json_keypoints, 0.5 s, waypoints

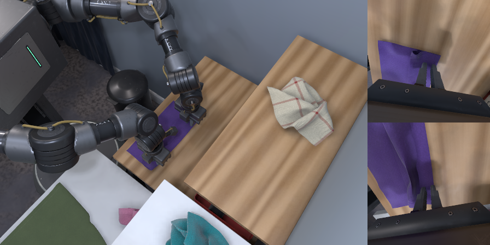R 570 26 814, -2 0 -100, 98 -19 -2, 12. L 612 221 815, -2 1 -100, 98 -19 -2, 11. Base. Camera 858 -269 1842, -23 41 -88, 90 44 -3
{"right": {"points": [572.5, 25.2, 934.1, 554.5, 28.7, 814.4, 585.5, 22.6, 813.7]}, "left": {"points": [614.1, 219.5, 934.6, 626.9, 217.5, 814.3, 596.5, 223.5, 815.0]}, "base": [0.0, 0.0, 0.000]}

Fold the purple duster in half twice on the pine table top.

{"right": {"points": [564.8, 27.1, 931.7, 530.7, 33.6, 812.7, 591.2, 21.6, 810.8]}, "left": {"points": [605.1, 222.4, 930.9, 631.8, 217.2, 810.1, 571.7, 229.0, 811.9]}, "base": [-0.1, 0.0, 0.000]}
